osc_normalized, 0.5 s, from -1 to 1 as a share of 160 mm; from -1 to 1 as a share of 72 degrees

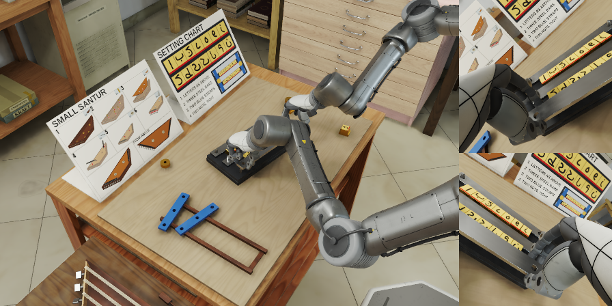R 666 -84 908, -1 0 -100, 98 -21 -1, 22, tips 16 33 133, 26 70 135, 7 71 135, -11 47 60. L 714 140 908, -1 0 -100, -98 20 1, 22, tips 16 -34 134, 26 -71 135, 7 -71 135, -11 -47 60. Base. Camera 222 919 1843, 41 -59 -70, -82 -57 0

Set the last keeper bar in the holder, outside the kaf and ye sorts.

[0.042, 0.005, -0.059, 0.000, 0.004, -0.005, 0.87, 0.000, 0.000, 0.000, 0.000, 0.000, 0.000, 0.000, 0.000, 0.000, 0.000, 0.000, 0.000, 0.050, -0.001, -0.060, -0.005, 0.003, -0.005, 0.87, 0.000, 0.000, 0.000, 0.000, 0.000, 0.000, 0.000, 0.000, 0.000, 0.000, 0.000, 0.000, 0.000, 0.000, 0.000]
